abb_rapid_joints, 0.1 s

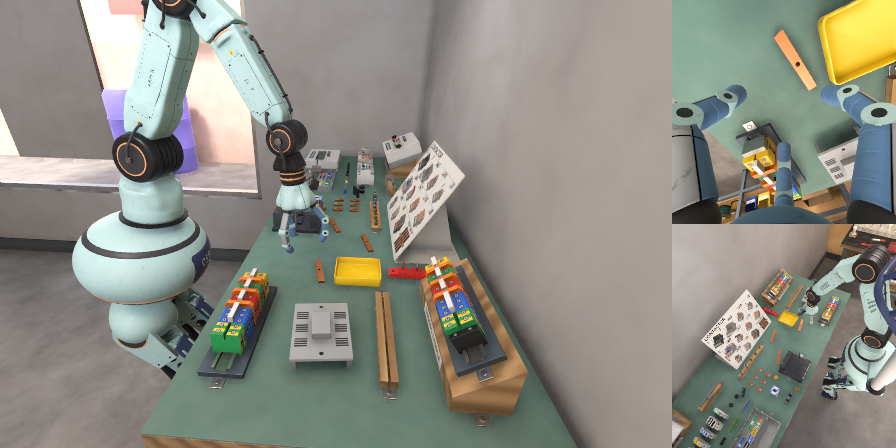R joints 18 12 130 5 25 40, 350 -121 930, 9 -4 -100, 46 -88 7, 85, tips 0 -51 147, 44 25 147, -44 25 146. Torso joints 272. Base. Camera 369 -856 1328, 8 90 -44, 100 -8 1
MoveAbsJ [18.3,11.7,129.6,5.3,25.3,39.6], vmax, fine, tool0;
g_MoveTo 85.0;
Set_thumb [0.0,-50.7,147.0];
Set_index [43.7,25.0,146.9];
Set_middle [-43.7,25.3,146.4];
Set_torso [271.9];
Set_base [0.0,0.0,0.0];

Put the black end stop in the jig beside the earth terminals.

MoveAbsJ [10.1,11.9,128.9,2.8,25.1,53.9], vmax, fine, tool0;
g_MoveTo 85.9;
Set_thumb [0.0,-50.4,146.9];
Set_index [44.0,25.1,146.9];
Set_middle [-43.9,25.5,146.4];
Set_base [-0.1,0.0,0.0];
